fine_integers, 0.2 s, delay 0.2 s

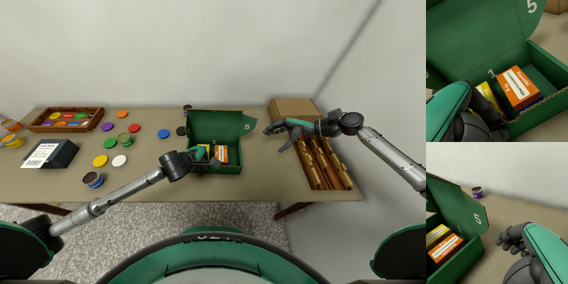R 444 -235 912, -27 66 -71, 93 35 -3, 80, tips 15 -1 124, 21 94 125, 4 95 125, -13 95 122, -26 92 108. L 372 26 842, -2 -25 -97, -100 9 0, 0, tips 15 -35 124, 20 -47 125, 5 -48 123, -13 -47 122, -27 -49 110. Base. Head 0 49. Camera 108 0 1346, 60 0 -80, 0 -100 0
44429,-23538,91205,-13878,-19885,-5460,8014,1487,-65,12450,2125,9433,12545,359,9465,12506,-1284,9475,12203,-2638,9181,10813,37177,2595,84242,19886,-21730,2590,0,1546,-3514,12361,2043,-4732,12461,486,-4811,12333,-1296,-4692,12178,-2725,-4924,10964,0,0,0,-5,8539

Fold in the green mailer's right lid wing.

44411,-23535,91213,-13878,-19887,-5461,7998,1490,-23,12422,2100,9444,12537,363,9482,12507,-1277,9425,12199,-2717,9471,10688,36888,2750,83499,19894,-21726,2574,0,1827,-5937,11324,1870,-3077,11632,493,-4451,12138,-1170,-4269,11946,-2717,-4919,10964,2,16,2,-32,8539
